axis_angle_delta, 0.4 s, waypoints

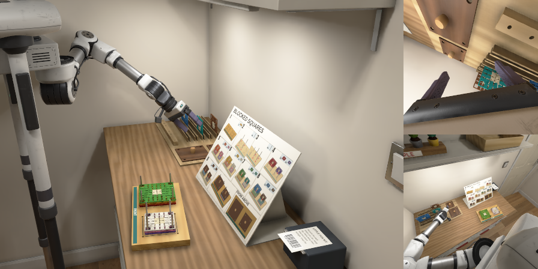R 761 -36 92, 59 -34 -73, -13 86 -50, 104. Base. Camera -34 -1385 702, 49 78 -38, 85 -53 0

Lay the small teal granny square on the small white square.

position: 4.3 5.9 1.8; rotation: 0.71 -0.58 -0.40 33.7
base: 0.0 0.0 0.0
